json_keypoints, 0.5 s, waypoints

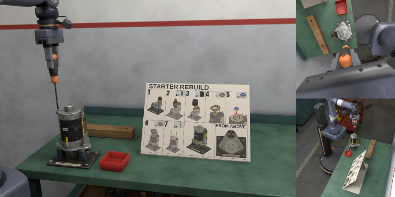R 401 -8 374, 1 0 -100, -97 -26 -1, 31. Camera -300 -674 495, 88 38 -27, 39 -92 -2
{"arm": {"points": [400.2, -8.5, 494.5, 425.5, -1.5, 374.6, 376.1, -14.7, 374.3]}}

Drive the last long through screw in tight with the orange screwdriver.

{"arm": {"points": [402.2, -5.9, 491.1, 407.4, 15.6, 371.2, 397.0, -25.7, 370.9]}}
